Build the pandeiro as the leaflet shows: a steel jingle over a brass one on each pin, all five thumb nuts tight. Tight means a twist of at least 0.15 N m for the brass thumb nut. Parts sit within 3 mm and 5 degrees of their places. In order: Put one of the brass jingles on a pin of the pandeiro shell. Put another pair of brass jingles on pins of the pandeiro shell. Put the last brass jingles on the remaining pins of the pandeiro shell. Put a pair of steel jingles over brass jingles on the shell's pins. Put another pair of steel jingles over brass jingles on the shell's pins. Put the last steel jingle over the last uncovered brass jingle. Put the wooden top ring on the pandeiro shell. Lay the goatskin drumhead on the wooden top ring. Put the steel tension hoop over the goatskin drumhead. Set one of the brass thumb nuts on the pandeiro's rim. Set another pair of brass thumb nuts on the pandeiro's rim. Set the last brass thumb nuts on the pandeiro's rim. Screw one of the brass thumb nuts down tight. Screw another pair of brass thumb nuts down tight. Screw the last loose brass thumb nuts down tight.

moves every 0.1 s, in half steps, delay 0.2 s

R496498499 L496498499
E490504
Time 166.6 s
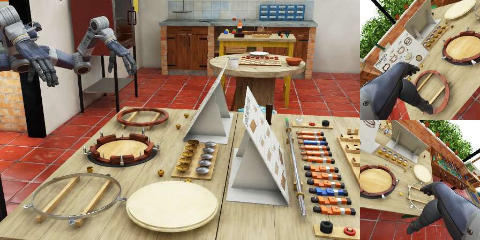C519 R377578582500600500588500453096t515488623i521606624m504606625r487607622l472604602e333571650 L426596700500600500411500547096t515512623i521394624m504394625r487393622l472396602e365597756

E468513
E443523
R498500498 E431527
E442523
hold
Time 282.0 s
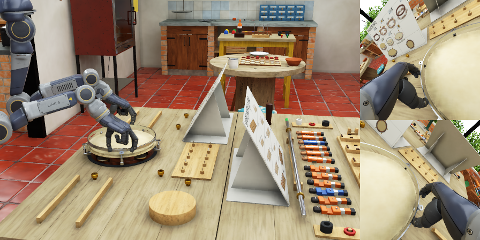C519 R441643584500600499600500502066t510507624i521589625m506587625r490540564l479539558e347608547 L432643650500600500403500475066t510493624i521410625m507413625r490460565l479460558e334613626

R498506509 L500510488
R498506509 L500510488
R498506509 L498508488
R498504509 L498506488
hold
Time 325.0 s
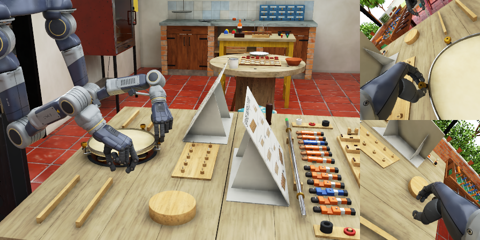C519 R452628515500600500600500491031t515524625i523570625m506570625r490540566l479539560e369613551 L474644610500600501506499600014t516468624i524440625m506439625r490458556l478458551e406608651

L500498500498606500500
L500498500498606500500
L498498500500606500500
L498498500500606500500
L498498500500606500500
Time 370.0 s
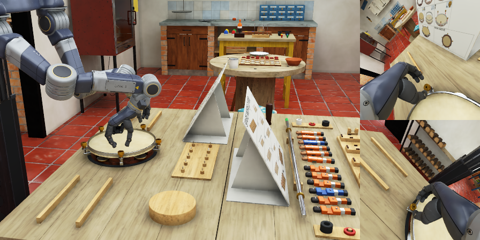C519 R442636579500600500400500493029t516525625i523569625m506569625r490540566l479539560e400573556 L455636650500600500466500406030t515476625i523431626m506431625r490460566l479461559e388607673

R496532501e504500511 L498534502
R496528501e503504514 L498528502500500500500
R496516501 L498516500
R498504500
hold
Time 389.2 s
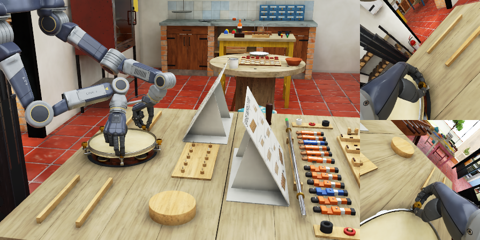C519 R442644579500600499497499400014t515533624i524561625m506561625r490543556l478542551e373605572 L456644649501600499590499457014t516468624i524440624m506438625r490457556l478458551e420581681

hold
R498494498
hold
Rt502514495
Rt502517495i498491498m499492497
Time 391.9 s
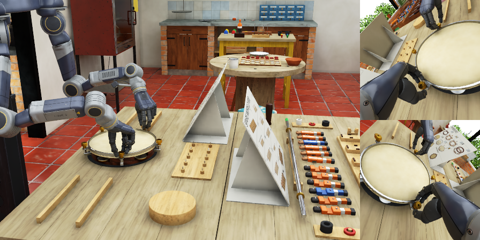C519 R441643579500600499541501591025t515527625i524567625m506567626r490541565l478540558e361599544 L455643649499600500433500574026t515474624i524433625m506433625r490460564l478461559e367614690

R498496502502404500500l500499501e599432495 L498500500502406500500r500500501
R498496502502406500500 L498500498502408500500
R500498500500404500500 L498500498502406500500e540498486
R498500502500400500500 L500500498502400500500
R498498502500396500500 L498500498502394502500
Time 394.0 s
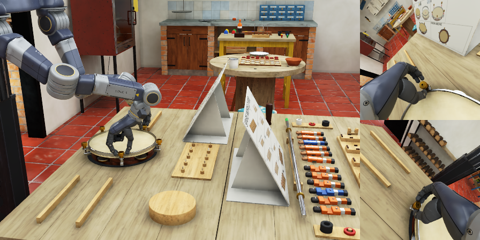C519 R442643579500600501400500494026t515526625i524567625m506567626r490540566l478539560e401573558 L455643649500600500465500406026t515474624i524433625m506432625r490460566l479461560e388607675

Rt500506500m500494500 L502500502t500497500i499501500m500501500
R498498498500504498500t500506500i500494500m500494500 L500500500500504500500t501490498i499504499m500504499r500499498l500500498
R498498500498522500500t500502499i499499500m500498499 L498500500500520500500t502484494i498505497m500504497r500500497
R498500500500544500500t501509497i499496498m500495497r500500499l501500499 L498500502500544500500t502481493i499508497m499507497l500500497
R498500500500574500500t502517494i498493497m499491495r500500497l501500497 L498500502500574500500t502483494r500500497
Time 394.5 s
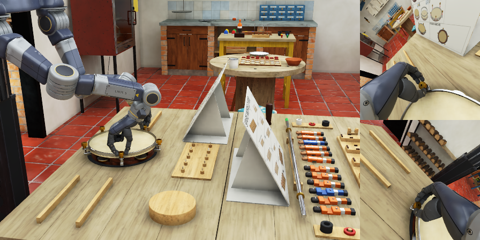C519 R442643579500600500400500501016t514530625i524561626m507562627r490540566l478539560e401573558 L456644649500600500459500409016t515468624i523437625m506438624r490460564l479461558e387608676

R498498500500598500500t503518494i499492497m499490495e465522456 L500498502500598500500t501483495i499509498m500506498r500500497l501500498
R498498500500606500500t503518494i498491498m499489496r500500497l501501497 L498498502500608498500r500500497l501499498
R498498502500606500500t503519494i498491497m500489496r500500497l501501497 L498498502498608498500t501483494i499508498r500500497l501499498
R498498502500602500500t503516495i498492497m500491496e421546450 L498498502498602498500m500506498l500500498
R498498502500596498500t502513496i499494498m500493497r500500497l500500498 L500498502500596498500r500499497l500500498
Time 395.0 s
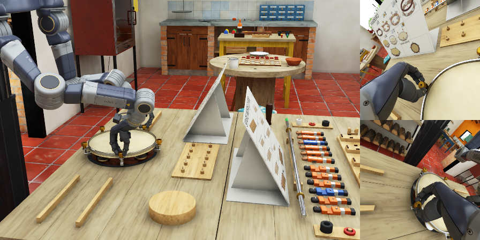C519 R442644579500600500435500576013t515532624i524561625m506561625r490540562l479540556e389581546 L455644649499600500404499472014t515467624i524438625m506438624r491460560l479460555e369614687

R498498500500592498500r500501497l500500498 L500498500500594498500
R498498500500592500500l500500498 L500498500500594498500l500499498
R498500500500594500500r500501497l500501498e409552501 L500498500500594498500
R498500500500602500500t502514496i498493498 L500498500498602498500r499499499e553492522
R498500502500608500500r500501498l500501499 L500498500498610500500
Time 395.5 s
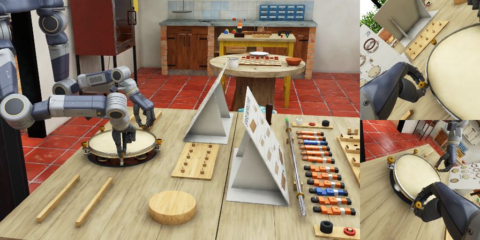C519 R441644579500600500528500596014t515532624i524561625m506561625r490541558l479540552e365595541 L456644649500600500423500564014t515468624i524439625m506439624r491459557l479459552e365614689

R498500502500610500500t502516494i498492497m500492496l500501499 L498498500500612500500r499499499l500499499
R500498502500612500500t502518494i499491497m500491496r500501499 L498498498500612500500
R500498500500612500500t502519493r500501499 L498498498500614500500
R500498500500610500500 L498498498500612500500t500483494r500498500
R500498500498604500500i498492497r499501499e485522580 L498498498500606502500
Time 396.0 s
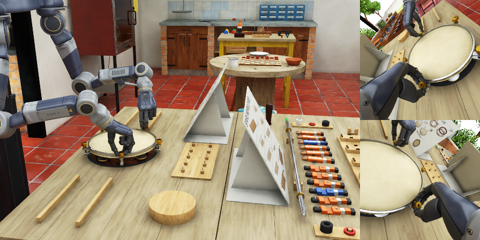C519 R442644579500600501597500524014t515532624i524560625m506561625r490542556l478541551e343610560 L456644649501600500516500599014t515467624i524439625m506439624r490458556l478458551e389607696

R500498500498598500500e506510554 L496498499500602502500
R498500500498596500500 L496498499500600502500
R498500500498598500500 L496498499502598500500
R498498498498602500500 L496498499502600500500
R498498498498606502500 L496498499502606500500
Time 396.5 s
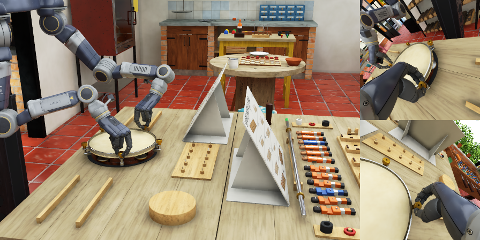C519 R442644579500600501583500444013t515532624i524560625m506561625r489543556l478542551e346613571 L456644649500600499585500553014t515467624i524439625m506439624r490457556l478458551e412591692

R500498498498610502500 L496498501502610500500
R500496498498612502500 L496498501502612500500
R498496500498588502500 L496498501502588500500
R498496500498544502500 L496496501502544502500
hold
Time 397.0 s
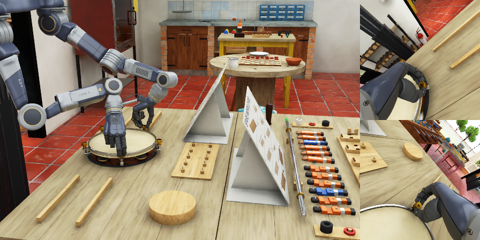C519 R442644579501600500503500400014t514531624i524559625m506560625r489543556l478542551e371606572 L456644649500600499592500462014t515467624i524439625m506439624r490457556l478458551e420581680

hold
Rt503516495i499495498m500494497 L496496501500498498500t501487496i499506498m500505498
R498494498500496502500t501505499i500498500m500498500 L496496501500494498500t500496499i500502499m500502499
R498494498500478502500t500499500i500501500m500501500 L496496501500478500500t500501500i500499500m500499500
R498494498498456502500t500498500i500502500m500502500 L496498501500456500500t500502500i500498500m500498500
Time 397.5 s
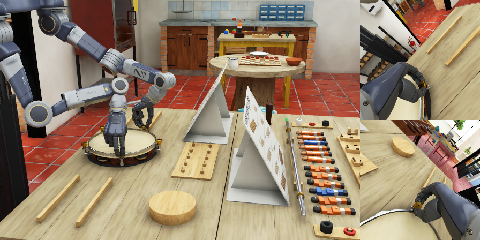C519 R442644579501600501500501400015t514530624i524560625m506561625r489543556l478542551e372605572 L456644649500600500592500460015t514468624i524438625m506438624r490457556l478458551e420581680

R496496501498424502500t500498500i500504500m500504500 L496498501500426500500t500503500i500496500m500497500
R496500501500400502500t500497500i500505500m500504500 L496498501500402500500e486522543
R494500501500394500500t499498499i500503500 L496498501500396500500t501501500i500498500m500498500
R496500503500396500500 L496498501500396500500t501501500
R497502505500400500500i500501500m500502500r500499502l500499501 L498498500500400500500m500499500r500500503l500501501
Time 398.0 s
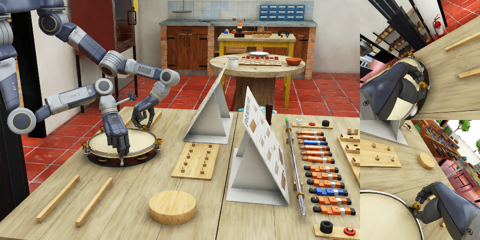C519 R442643578500600501564501423024t514526624i524564625m506565625r489543556l478542551e353611569 L456643649500600500596500528022t514472624i524434625m506435625r490457556l478458551e417587688

R498500502500404500500t501501500i500502500r500498506l501498505e448506514 L498500502500406500500
R500500500500402498500r500500505l500499504e473500485 L498500500500406500500l500501501
R498500500500398498500r500499503l500499503e493492454 L498498498500400500500t500501500i500499500m500499500r500500502l500500501
R496502499500394500500i500501501r500500502l500500502 L498498498500394500500r500503504l501501505
R496502499500390502500r500500503 L498500500500392500500m500499501r500502504l500501504
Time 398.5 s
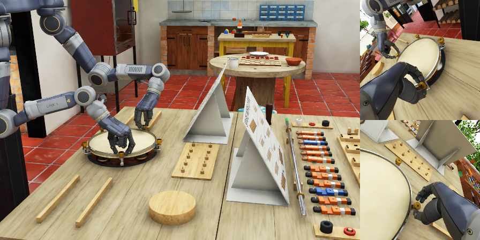C519 R442643579500600500600500504025t515526624i524566625m506567625r490542561l478540555e341613568 L456643649500600500535500593023t515472624i524434625m506434625r490457559l478459552e398602696

R496502501502386502500r500500502l501500502 L498500500500390500500
R496500501502386502500r500500502 L498498500500388500500i499499501r500500502l500500502
R498500500502388502500r500500502l501500502 L498498498502390500500r500500502
R498498500502390502500 L498500498502392500500
R498496502502392502500 L498500498500396500500r500500502l501500502
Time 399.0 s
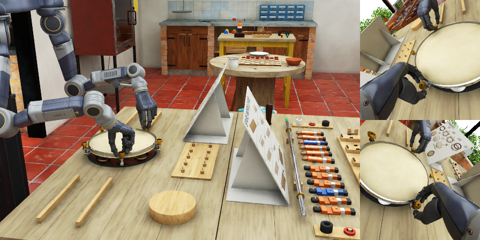C519 R441644578500600499547501588026t515527624i524567626m506567625r490541564l479540558e357601545 L456643649499600500437500578026t514473624i524432626m506433626r490459564l478460557e371613691

R500494502502400502500r500499501l500499501 L498500498500402498500r500501501
R501496504502404500500 L498500498502406500500r500501501
R498498502502404500500 L498500500502406500500l500501501e520500486
R498498502500402500500 L498500500502402500500
R498496502500398500500e587442549 L497502496502396502500e563492468
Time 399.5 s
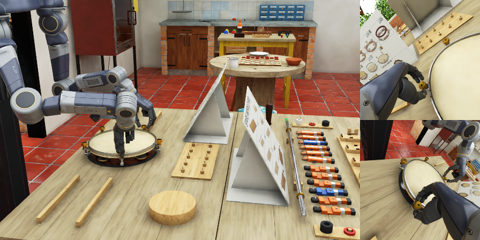C519 R442644579500600500456500590026t515527624i524567626m506567625r490540566l478539560e383586543 L456643650500600499400500496026t514473624i523432626m506433626r490460566l479460559e364614688

R498498500500392500500 L500500498502392502500
R498498500500390500500 L497498496502390502500
R498498502500390500500 L498498500502388502500
R498498500498418500500 L498496498502418502500
R496498501498462500500 L495496497502462502500
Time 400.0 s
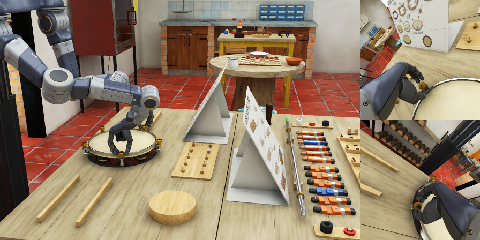C519 R442643579500600501401500511026t515527624i524567626m506567625r490540566l478539560e400574557 L456644650501600499450499413026t514473624i523432626m506433626r490460566l478461560e382609676

hold
hold
R496498501500500500500
hold
Rt500504501i500493500m500495500 Lt501496501i500506500m500505500
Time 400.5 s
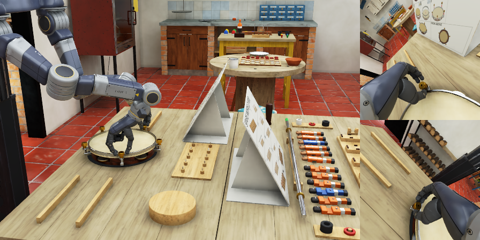C519 R442643579500600500400500494026t515527624i524567626m506567625r490540566l478539560e401574558 L456643649501600500465500406026t514473624i523432626m506433626r490460566l478461560e386608673

R498500500t500510501m500490500e504492501 Lt501490501
R496500503i500493499m500495500 Li500507500m500506500
Rt500501499 Lt500500499i500507500m500506500
R496500501500506500500t501508497i499495499m500496498r500500499l501501499 L498500500500506500500t500496498i500503499m500501499
R496500501500524500500t502516494i498493498m499492496r500500497l501501497 L498500500500524500500t501487496i499506497m500504497r500500499l501500499
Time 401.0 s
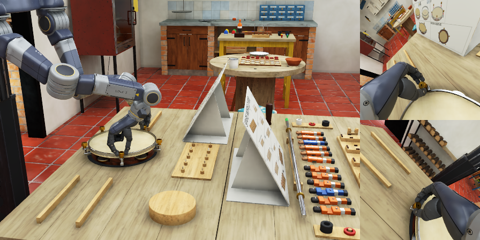C519 R442643579500600500400500494017t515530625i524560625m506563626r490540566l478539560e401573558 L456643649500600500465500406017t515470625i524438627m506439626r490460566l478461560e386608673

R498500500500548500500m499493497 L498500498500548500500t502479494i499508496m500506496r500500497l501500497
R496500501500576498500i499493498m500493497r500500497l501500497 L498500500500576500500t502476492i498511496m500509496
R496498503500600498500r500500497l501500498 L498498502500600500500r500500497l501500497
R496500501502610500500t502516495m500493497l500500498e444536443 L498498502500610498500r500500497l501500497
R496500501502610500500t502518494i498492497m499492496r500500497l500500498 L498498500498610498500
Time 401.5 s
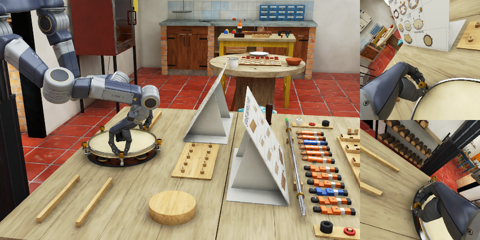C519 R442643579500600499412501547014t515531624i524559626m506561625r490540562l479539556e396577552 L455644649499600500421499438013t515467625i524439625m506439625r490460563l479461557e375612681

R496498501500602500500t503520493i498491497m499491496l500500498 L500498500500602498500r500500497l500500498
R498498500500596500500t503521493m500490496r500501497l500501498 L500498500500596498500r500500497l500500498
R498500500500594500500t504521493i498491497l500501498e412552478 L500498500500594498500
R498500500500594498500t504520493m500491496r500501498 L500498500500594498500
R498500500500596498500t503515495i498493497m499492497r500501498l500501498 L500498498500596498500r500499498l500499499
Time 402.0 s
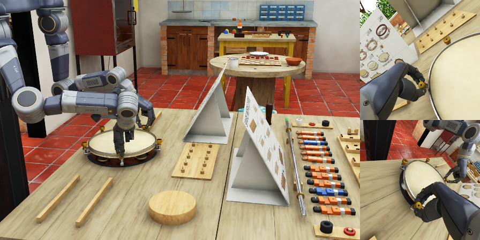C519 R441644579499600500496500600013t514532624i525559625m507561625r490541558l478540552e374591541 L455644649499600500407499536013t515467625i524439625m506439625r490460559l479461553e362614687

R498500500500602500500t504517494i498492497m499491496 L500498498500604500500e560492515
R498500500500608500500t504519494i498491497m499490496r500501499l500501499 L500498498498610500500
R498500500500610500500t504520493r500502499 L498498498498612500500
R498500500500610500500i497490496m500490496 L498498498500614500500r499499499l500499499
R498500500498612500500 L497498496500614500500
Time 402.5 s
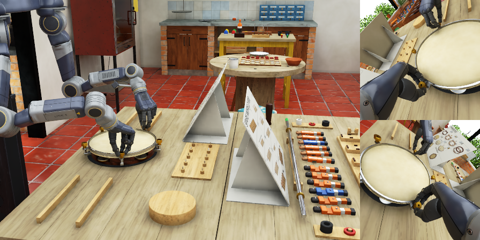C519 R441644579500600500581500558013t515532624i525560626m505561625r490543556l478542551e349607551 L456644649500600500479500598013t515467625i524439625m506439625r490459557l479460552e378611690

R498498500498610500500 L497498496500612500500
R498498500498604500500e488516567 L497498496500606502500r500498499l500499499
R498500500498598500500e510508541 L495498497500600502500
R498500498498596500500 L496496499500598502500
R498500498500596500500 L496496499502598502500
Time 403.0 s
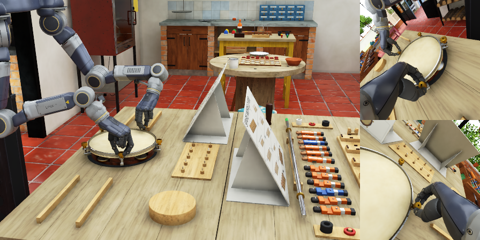C519 R442643579500600500596500473013t515532624i524560625m506561625r490543556l478542551e341614573 L456644649501600499563500578013t516467625i524439625m506439625r490457556l478458551e404598692

R498500498500602500500 L496498499502604500500
R498500498500608500500 L496498499502610500500
R498498498500612502500t501520493 L496496499502612502500
R498498498500612502500 L496496499502610502500e527458462
R496498501500578500500 L494496501504580499500
